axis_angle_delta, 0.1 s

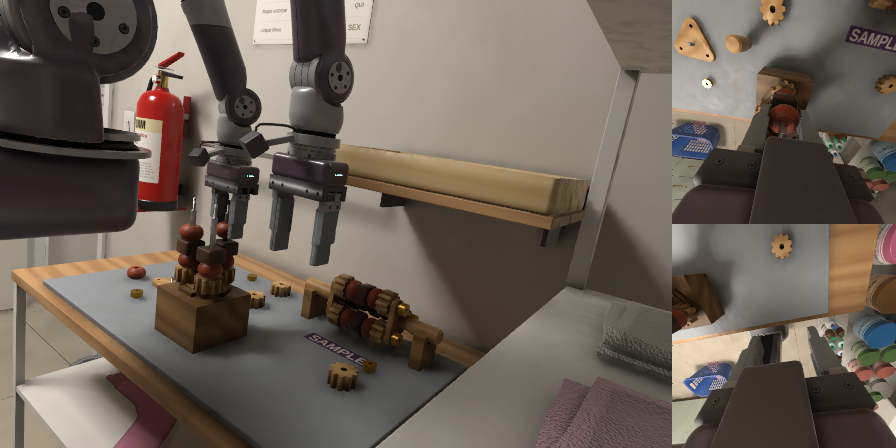R 333 -232 253, 0 0 -100, 0 -100 0, 64. L 419 29 211, -1 0 -100, 0 -100 0, 41. Base. Camera -109 -621 405, 78 59 -19, 62 -77 14

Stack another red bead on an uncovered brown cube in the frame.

right position: 0.0 0.0 0.0
left position: 0.0 0.0 -0.7; rotation: -0.46 -0.89 -0.04 0.2; gripper: 3.7
base: 0.0 0.0 0.0
